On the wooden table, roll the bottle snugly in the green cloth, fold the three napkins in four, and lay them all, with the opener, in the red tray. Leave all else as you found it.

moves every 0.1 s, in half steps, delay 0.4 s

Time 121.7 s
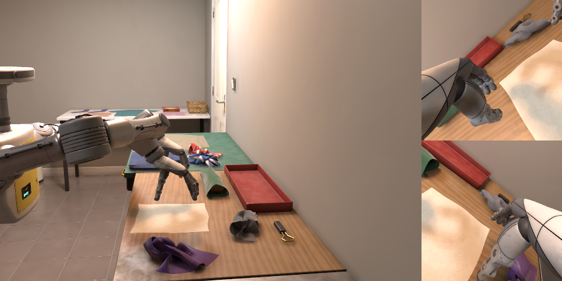C512 R470612558500600500599500512104t509490633i525612635m507613635r489614631e425545471 L463611617500600500400500502040t514478634i525421635m507421635r489420631e393584693

hold
R496502499t501504501i500498501m500496501r500497500 L497502495
R494506500t501508501i500494501m500492501r500493500 L497508495500498500500
R493512502t502510500i500491500m500490500r500491500 L496512493
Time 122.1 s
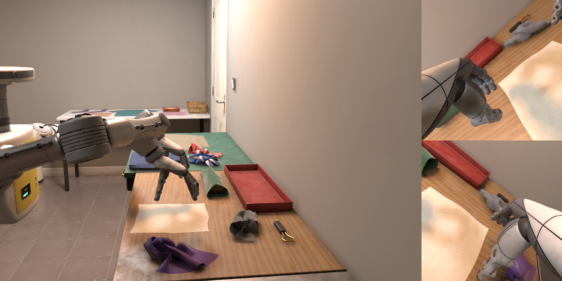C512 R470612558501600500599500512104t509490633i525612635m507613635r489614631e425545470 L463611617500600500400500502040t514478634i525421635m507421635r489420631e394584692

R494514500t502510500i500490500m500490500r500490500 L496514491500498500500
R492518500t502509500i500491500m500490500r500490500 L497518489500498500500
R489520501t502509500i500491500m500489500r500489500 L497520487500496500500
R489522501t502510500i500490500m500489500r500489500 L495520486
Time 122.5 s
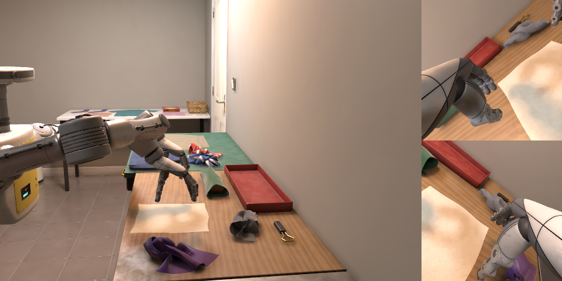C512 R470613557500600500599500512098t509495634i525609636m507609636r489610631e426546470 L463612616500600500400500501040t514478634i525421635m507421635r489420631e394584692

R492522500t502510500i500490500m500489500r500489500 L495522488502498500500
R492522500t502510500i500490500m500490500r500490500 L497522489
R491522502t501509500i500490500m500495500r500495500 L497522489500498500500
R491522502t500502500i500495500m500495500r500495500 L497522489
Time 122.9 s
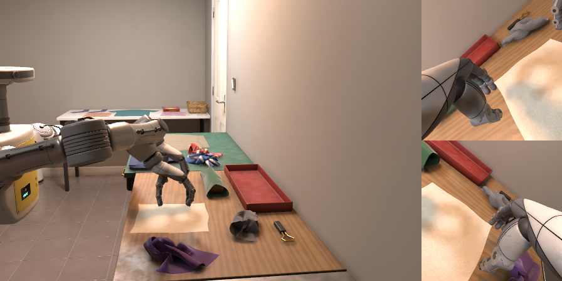C512 R468617558500600500599500512072t511507634i525596636m507595635r489596631e426547470 L462616614500600499400500499040t514478634i525421635m507421635r489420631e395587690

R492524500t500502500i500497500r500496500 L496524491500498498500
R494524499t500502499i500496499 L498524491
R496522501t501509498i499493498m500497499 L496524491500498500500
R496520501t500501500i500500499m500499500 L496522493
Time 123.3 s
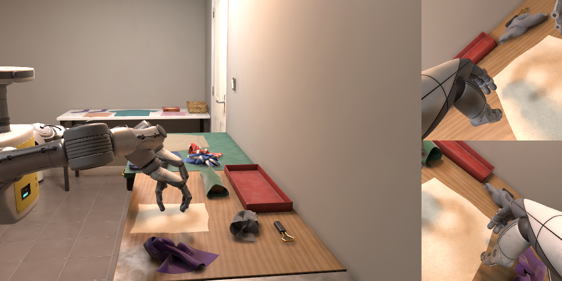C512 R467622558501600500599500512047t514520634i525583636m507583635r489584631e427550471 L462621611500600500400500498040t514478634i525421635m507421635r489420631e396590689

R494520500i500503501 L498520493
R494518500m500501500 L497518495
R496516499 L497518495
R496516499 L497516495
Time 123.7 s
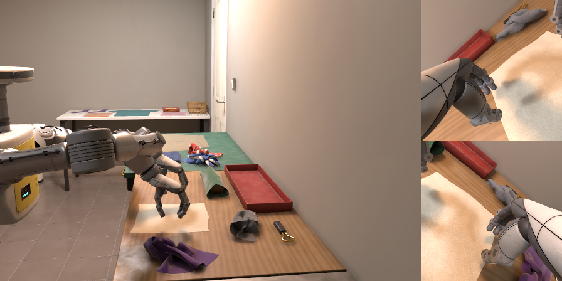C512 R466628558500600500599500512038t514524633i525576635m506579635r489580631e429553472 L461627609500600500400500496040t514478634i525421635m507421635r489420631e397594687

R496516501 L499516496
R496514501 L499514496
R498512500 L497512497
R499510498 L497510497
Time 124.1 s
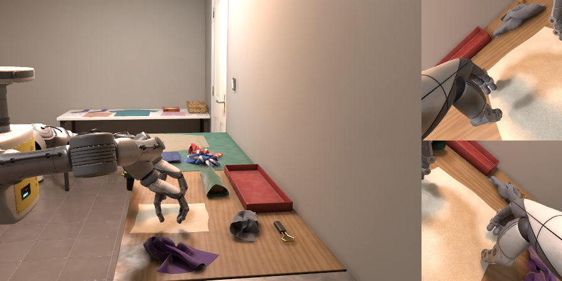C512 R465632558500600500599500512040t514523634i525579636m506579635r489580631e429555472 L461632608500600500400500496040t514478634i525421635m507421635r489420631e397598686

R498508500 L499510498
R498508500 L499508498
R498506500 L498506500
L498502500
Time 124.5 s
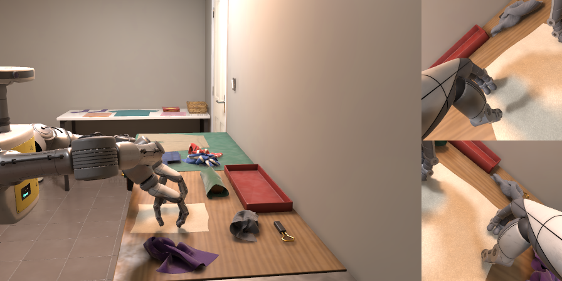C512 R465636559500600500599500512041t514523634i525579636m506579635r489580631e430557473 L461635608500600500400500496040t514478634i525421635m507421635r489420631e397600686

hold
L498498500
hold
hold
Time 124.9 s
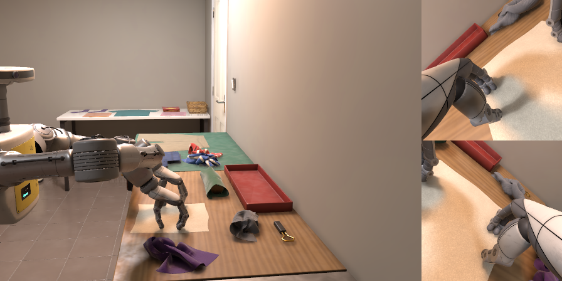C512 R465638559500600500599500512041t514523634i525579636m506579635r489580631e430558473 L461637607500600500400500496040t514478634i525421635m507421635r489420631e397601686

R498500500 L498500500
R498502500 L498504500
L498506500
R498502500 L498506500
hold
R498504500
Ri500499499
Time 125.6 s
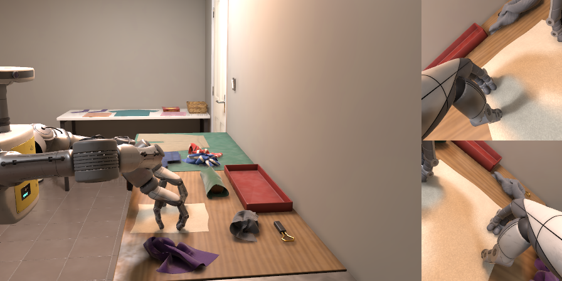C512 R465638559501600500599499512040t514523634i525579636m506579635r489580631e430559473 L461638607500600500400500496040t514478634i525421635m507421635r489420631e396602686

hold
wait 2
Rt500502501i500498501m500497501r500497500 L498504500t501496500i500503500m500503500r500503500
Rt501503501i500497501m500496501r500495500 Lt501495500i500504500m500505500r500504500
Rt501504500i500496500m500495500 Li500504500r500504500
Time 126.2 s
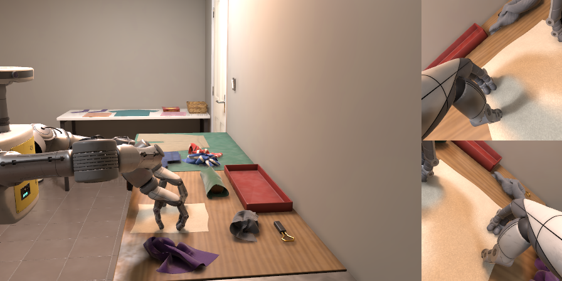C512 R465638559500600500599500512040t514523634i525578635m506579635r489580631e430559473 L461638607500600500400500496040t514478634i525421635m507421635r489420631e396602686

Rt501506500i500494500m500494500r500495500 Lt501496500i500504500m500505500r500504500
Rt501506500i500495500m500494500r500495500 L498502500i500504500m500505500r500504500
R499502498i500495500m500495500r500495500 Lt501497500i500504500m500505500r500504500
R499502498500500500500t501506500i500494500m500494500r500495500 L498504500t501496500i500504500m500505500r500504500
Rt501506500i500495500m500494500r500495500 Li500504500m500505500r500504500
